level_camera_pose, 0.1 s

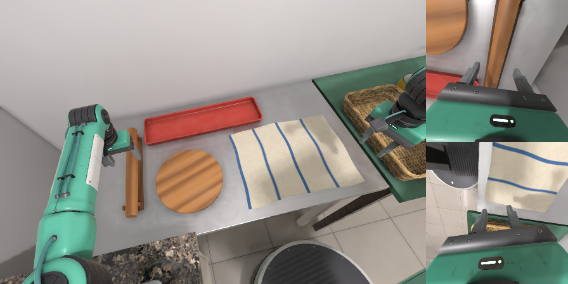R 406 503 297, 0 100 0, -54 0 84, 44. L -339 587 327, 0 100 0, -97 0 -24, 78. Camera 1477, -6 84 55, 100 7 0
R601626324500600500446500584044 L415647332500600500403500476078

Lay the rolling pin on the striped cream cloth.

R604629321501600500460500592038
